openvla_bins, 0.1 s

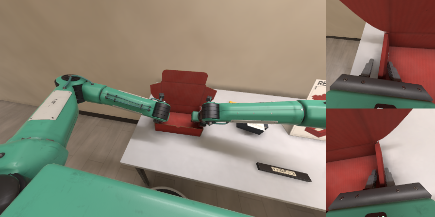R 208 74 653, 6 27 96, 99 11 -9, 24. L -39 45 673, -15 15 98, 95 31 10, 43. Base. Camera 540, 0 -70 -72

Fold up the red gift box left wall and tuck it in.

128 128 128 128 128 128 56 128 130 130 128 128 128 98 128 128 128
